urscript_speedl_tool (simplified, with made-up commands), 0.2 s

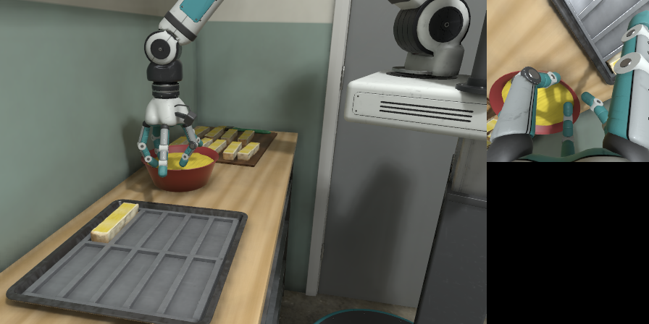R -169 285 788, 0 100 -1, -97 0 23, 50, tips 0 -33 147, 111 -36 131, 19 27 147, -19 26 146, -110 -36 131. Base. Camera 1205, 1 34 94, 100 -2 0

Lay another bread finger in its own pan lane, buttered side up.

speedl(in_tool([-0.225, -0.071, 0.003, 0.01, 0.00, 0.07]), a=5)
rq_move(175)
set_thumb([0.000, 0.000, 0.000])
set_index([0.000, 0.000, 0.000])
set_middle([0.000, 0.000, 0.000])
set_ring([0.000, 0.000, 0.000])
set_little([0.000, 0.000, 0.000])
set_base([0.000, 0.000, 0.00])
